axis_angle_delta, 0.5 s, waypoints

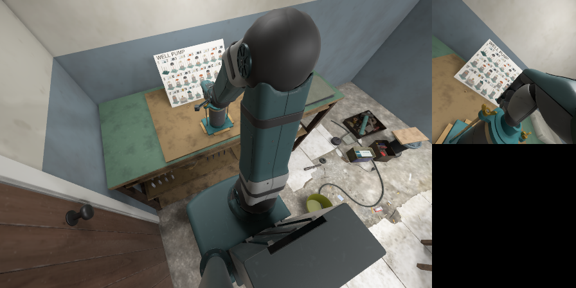R 557 -54 237, 34 -5 -94, 93 -13 34, 0, tips 21 44 80, 17 47 124, 6 44 74. Base. Head -24 60. Camera 1 145 797, 46 -21 -86, -41 -91 0

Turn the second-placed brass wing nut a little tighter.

position: 0.0 0.0 -0.6; thumb: 0.0 0.0 0.0; index: -0.1 0.2 0.1; middle: 0.0 0.0 0.0
base: 0.0 0.0 -0.1
head: 0.0 -0.9
